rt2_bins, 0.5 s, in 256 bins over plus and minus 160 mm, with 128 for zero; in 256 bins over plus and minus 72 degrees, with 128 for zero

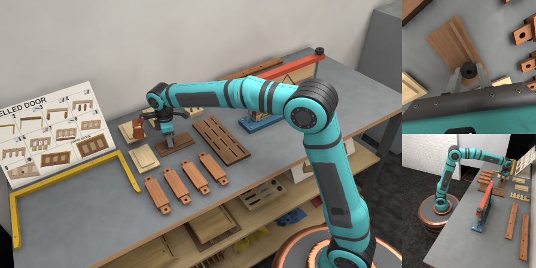R 665 462 40, 0 0 -100, -99 16 0, 34. Base. Camera -309 616 915, 72 -22 -66, -35 -93 -8

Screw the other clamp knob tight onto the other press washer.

0 125 80 185 128 128 157 255 128 128 128
